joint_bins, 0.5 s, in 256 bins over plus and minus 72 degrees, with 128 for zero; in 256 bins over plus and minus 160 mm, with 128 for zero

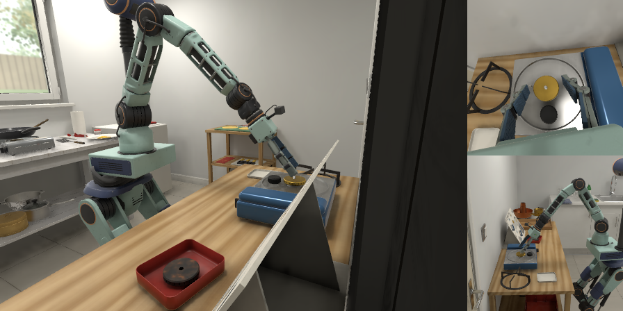R joints 23 29 26 113 -71 7 -120, 647 1 125, 62 5 -79, 9 -100 1, 82. Torso joints 327. Base. Camera 753 -789 354, -35 91 -24, 93 36 -2

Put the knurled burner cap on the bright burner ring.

145 131 151 124 147 145 106 151 128 128 128 128
